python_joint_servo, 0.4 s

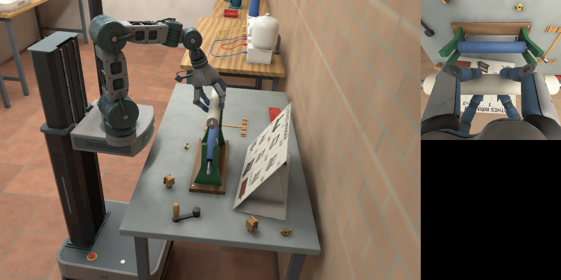R joints 66 -108 -10 116 23 55 -29, 444 9 1059, 36 2 -93, 61 75 25, 58, tips 0 -38 156, 38 0 156, 0 39 157, -39 0 157. Torso joints 569. Base. Camera 571 -1192 1693, -9 83 -55, 99 15 5
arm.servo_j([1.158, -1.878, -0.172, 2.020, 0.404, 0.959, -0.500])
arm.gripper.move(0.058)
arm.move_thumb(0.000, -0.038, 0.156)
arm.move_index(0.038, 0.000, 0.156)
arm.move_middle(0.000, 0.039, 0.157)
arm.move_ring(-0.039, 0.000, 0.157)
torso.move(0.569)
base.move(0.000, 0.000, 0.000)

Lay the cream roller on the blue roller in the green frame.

arm.servo_j([1.170, -1.878, -0.169, 2.064, 0.361, 0.911, -0.465])
arm.gripper.move(0.043)
arm.move_thumb(0.000, -0.010, 0.143)
arm.move_index(-0.004, 0.000, 0.133)
arm.move_middle(0.000, -0.004, 0.133)
arm.move_ring(0.004, 0.000, 0.133)
